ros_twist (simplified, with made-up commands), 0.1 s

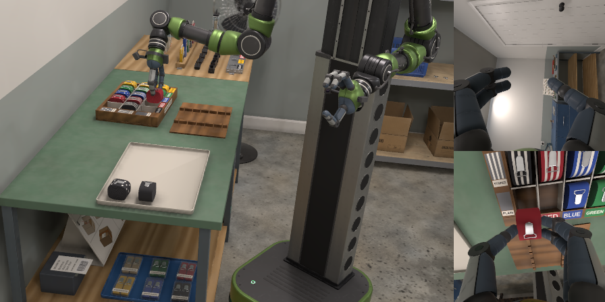R 298 -553 120, 0 -1 -100, -86 -51 0, 33, tips 0 -25 145, 12 25 147, -12 25 147. L 441 220 349, 98 -6 16, 17 11 -98, 55, tips 0 37 135, 12 -35 135, -12 -36 136. Base. Camera 1642 870 845, -70 -56 -44, -65 76 7

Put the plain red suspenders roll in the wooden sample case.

right_twist: {linear: {x: -0.048, y: -0.091, z: -0.024}, angular: {x: 0.00, y: -0.01, z: 0.05}}
right_gripper: {position: 0.019}
right_thumb: {thumb_x: 0.000, thumb_y: 0.000, thumb_z: 0.000}
right_index: {index_x: 0.000, index_y: 0.000, index_z: 0.000}
right_middle: {middle_x: 0.000, middle_y: 0.000, middle_z: 0.000}
left_twist: {linear: {x: -0.001, y: -0.005, z: 0.001}, angular: {x: 0.00, y: 0.00, z: 0.00}}
left_gripper: {position: 0.055}
left_thumb: {thumb_x: 0.000, thumb_y: 0.000, thumb_z: 0.000}
left_index: {index_x: 0.000, index_y: 0.000, index_z: 0.000}
left_middle: {middle_x: 0.000, middle_y: 0.000, middle_z: 0.000}
cmd_vel: {linear: {x: 0.000, y: 0.000}, angular: {z: 0.00}}
